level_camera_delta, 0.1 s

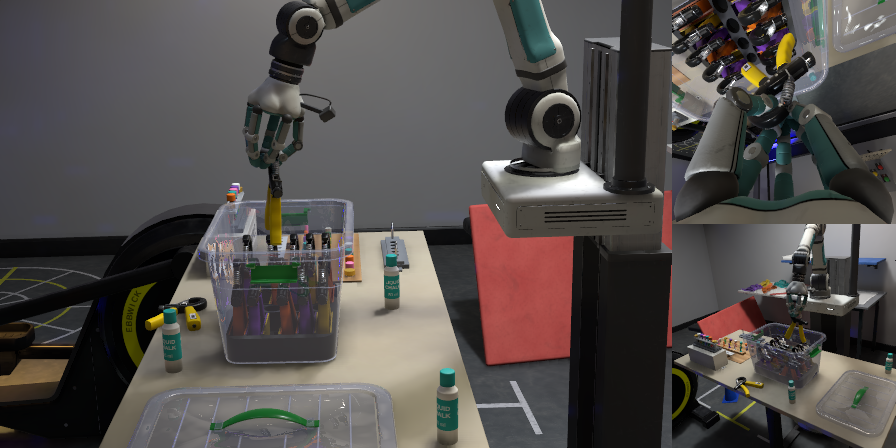R -146 346 1763, -32 95 -1, -92 -31 -26, 14, tips 0 -25 146, 8 -4 148, 6 8 148, -6 8 149, -4 -4 150. Base. Camera 718, -1 26 97, 100 3 0

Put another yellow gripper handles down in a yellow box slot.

R482512510494518503486t500503499i494503496m495493495r506492495l506505496 B500500500
